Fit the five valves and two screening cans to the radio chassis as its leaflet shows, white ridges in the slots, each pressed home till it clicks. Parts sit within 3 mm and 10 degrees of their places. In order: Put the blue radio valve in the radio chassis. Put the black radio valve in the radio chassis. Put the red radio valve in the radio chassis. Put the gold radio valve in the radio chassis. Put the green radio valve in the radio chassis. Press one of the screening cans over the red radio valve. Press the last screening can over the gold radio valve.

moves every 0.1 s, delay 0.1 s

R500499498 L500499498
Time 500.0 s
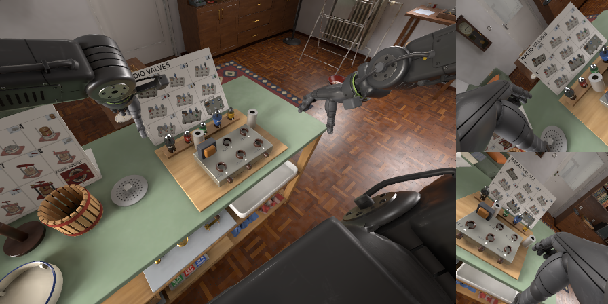C550 R558587353500600500448500586081t513490603i518589604m503590605r489590602l476588586e592496280 L445580342500600500552500414080t513510603i518411604m503410605r489410602l476412586e410519264 E469550

R500501498 L500501498
R500506499e500508502 L500507498e500508501
R499514499e500516501 L499515499e500516501
R499523499e499523502 L499523499e500524501
R499529499e499527504 L499529499e500528502
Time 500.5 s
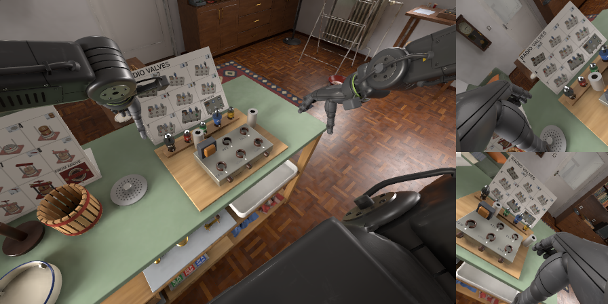C550 R558587353500600500448500586081t513490603i518589604m503590605r489590602l476588586e592496280 L445580342500600500552500414080t513510603i518411604m503410605r489410602l476412586e410519264 E469550

R500530498e499527504 L500530498e500529502
R500528498e500527503 L500528498e500528501
R500526498e500526502 L500527498e500527501
R500525498e500526502 L500525498e500526501
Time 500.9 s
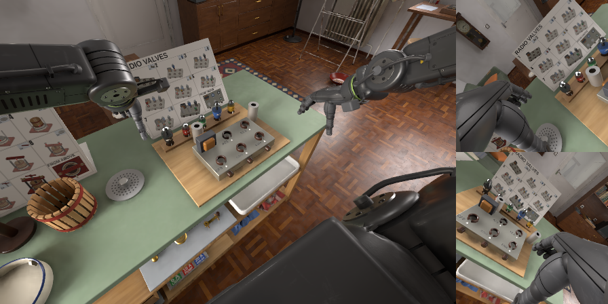C550 R558589353500600500448500586081t513490603i518589604m503590605r489590602l476588586e592496281 L445582342500600500552500414080t513510603i518411604m503410605r489410602l476412586e410519264 E469550

R500524498e500525502 L499524498e500526501
R500523499e500524501 L499523499e500525501
R500523499e500524501 L499523499e501524500
R499523499e499525501 L500523499e501524500
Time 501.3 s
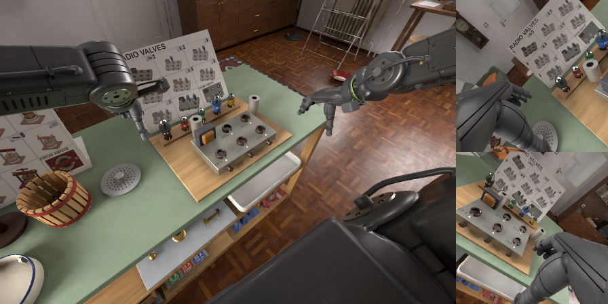C550 R558589353500600500448500586081t513490603i518589604m503590605r489590602l476588586e592496281 L445582342500600500552500414080t513510603i518411604m503410605r489410602l476412586e410520264 E469550

R499522498e500525499 L500522498e501525500
R500519498e500525497 L500519498e501524499
R500512498e500519496 L499513498e501518499
Re500510498
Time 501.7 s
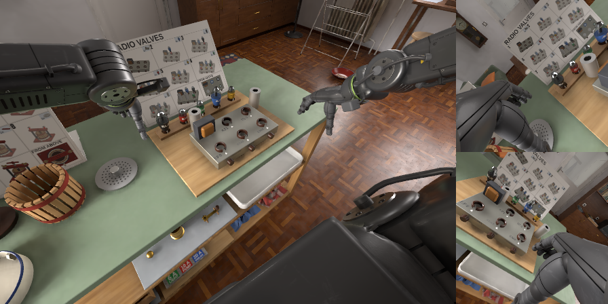C550 R558588353500600500448500586081t513490603i518589604m503590605r489590602l476588586e592496281 L445581342500600500552500414080t513510603i518411604m503410605r489410602l476412586e410519264 E469550

hold
hold
L500500499
hold
hold
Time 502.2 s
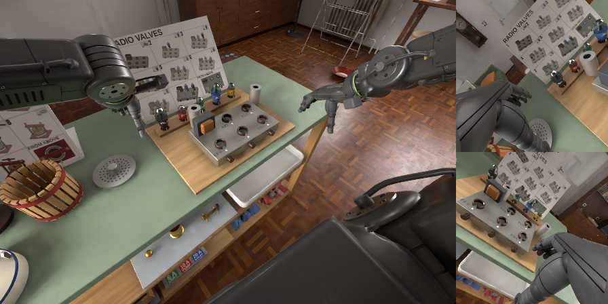C550 R558587353500600500448500586081t513490603i518589604m503590605r489590602l476588586e592496280 L445580342500600500552500414080t513510603i518411604m503410605r489410602l476412586e410519264 E469550

B500498500
B501493500
B503486499
B505478499
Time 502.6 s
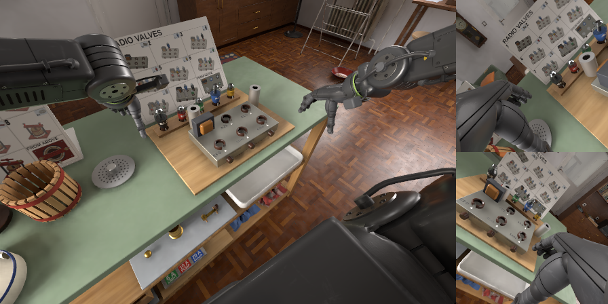C549 R558586353500600500448500586081t513490603i518589604m503590605r489590602l476588586e592496280 L446580342500600500552500414080t513510603i518411604m503410605r489410602l476412586e411519264 E469550

B506470499
B507463499
B508458498
B509452498
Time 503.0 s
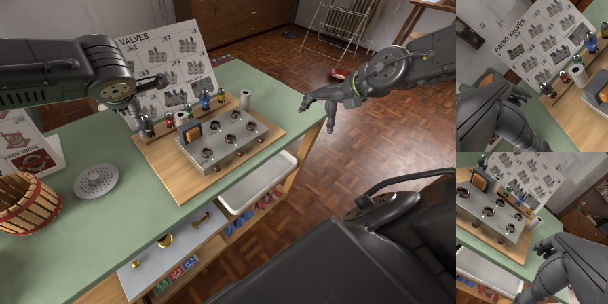C550 R558587353500600500448500586081t513490603i518589604m503590605r489590602l476588586e591496279 L445580342500600500552500414080t513510603i518411604m503410605r489410602l476412586e409519262 E469550

B509447498
B510443497
B511440497
B512438497
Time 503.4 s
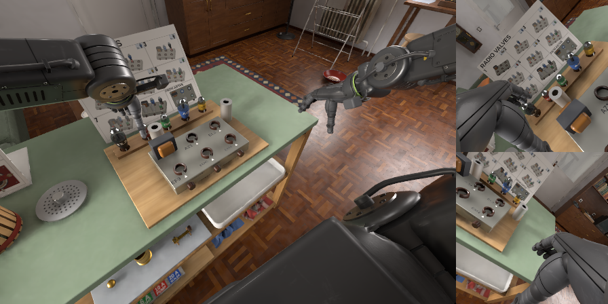C549 R558587353500600500448500586081t513490603i518589604m503590605r489590602l476588586e590496278 L445580342500600500552500414080t513510603i518411604m503410605r489410602l476412586e408519262 E469550

B512437498
B512437498
B512437497
B511438497
